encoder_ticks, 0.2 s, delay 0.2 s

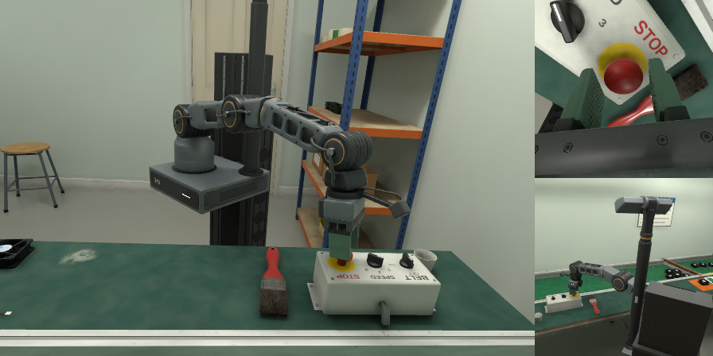R joints -79 71 28 0 72 -23, 191 662 114, 4 16 -99, 98 20 7, 46. Torso joints 433. Camera 694 879 426, -72 -61 -33, -66 75 7
1150,2854,2369,2042,2864,1790,46,433

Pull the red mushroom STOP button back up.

1150,2834,2387,2043,2867,1790,62,433
